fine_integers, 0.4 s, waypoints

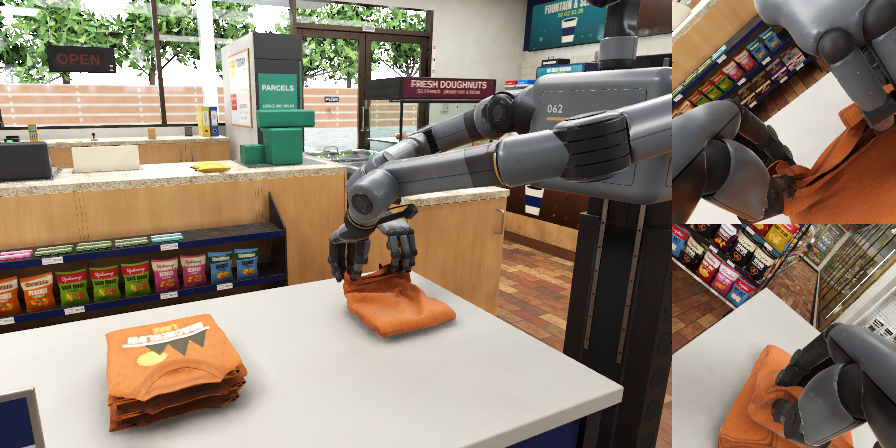R 398 -223 871, 2 23 -97, 7 97 24, 0, tips 18 46 119, 25 59 124, 6 59 124, -13 55 121. L 523 -228 870, 0 0 -100, 9 100 0, 0, tips 18 -46 120, 25 -60 124, 6 -59 124, -13 -55 121. Base. Camera 1032 564 1221, -49 -84 -24, -86 51 0
39803,-22270,87147,1112,31065,3706,0,1766,4601,11933,2463,5941,12406,560,5917,12411,-1324,5455,12106,52284,-22819,87041,-1382,-31344,14,0,1773,-4620,11956,2466,-5971,12414,560,-5942,12363,-1326,-5479,12117,0,0,0

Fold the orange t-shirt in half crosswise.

39797,-19965,91179,1118,31117,3346,0,2100,6666,10835,2268,4095,11616,560,4977,11988,-1332,5437,12102,52504,-20523,91096,-1391,-31321,12,0,2109,-6681,10848,2269,-4107,11620,560,-5052,11965,-1343,-5471,12119,-1,1,1
